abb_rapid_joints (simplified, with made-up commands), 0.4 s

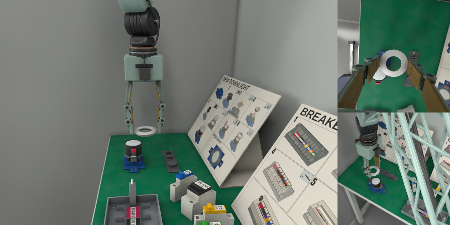R joints 35 44 105 0 30 145, 661 -448 116, 2 -2 -100, -1 -100 2, 78. Torso joints 164. Base. Camera -162 -405 399, 95 -14 -27, -15 -99 1
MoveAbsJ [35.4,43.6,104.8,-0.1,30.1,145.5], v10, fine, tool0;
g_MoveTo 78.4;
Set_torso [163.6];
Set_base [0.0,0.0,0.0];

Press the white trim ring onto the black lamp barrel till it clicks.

MoveAbsJ [34.8,41.3,111.7,-0.1,27.1,146.1], v200, fine, tool0;
g_MoveTo 75.2;
Set_base [-0.1,0.0,0.0];
